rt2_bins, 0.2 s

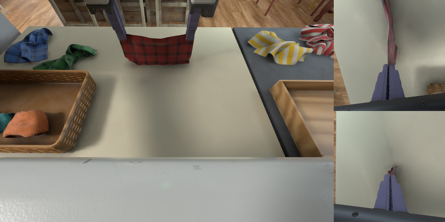R 553 -73 905, 27 0 -96, -96 1 -27, 2. L 554 141 904, 27 1 -96, -96 0 -27, 2. Base. Head 0 60. Camera 137 0 1145, 50 0 -87, 0 -100 0

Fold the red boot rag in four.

0 115 128 111 128 114 128 255 115 128 111 126 114 126 255 128 128 128 128 128
